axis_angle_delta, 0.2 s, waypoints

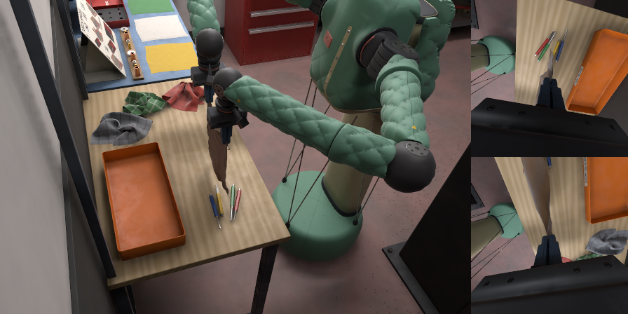R 668 109 1147, 0 0 -100, 100 0 0, 2. L 669 305 1137, 0 0 -100, 100 0 0, 2. Base. Camera 966 1176 2011, -25 -65 -72, -95 31 5

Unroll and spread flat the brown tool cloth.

right position: -1.6 -1.9 0.1; rotation: -0.42 0.91 -0.02 0.2; gripper: 0.1
left position: -1.6 -1.9 0.0; rotation: -0.70 0.70 -0.09 0.1; gripper: 0.0
base: 0.0 0.0 0.0
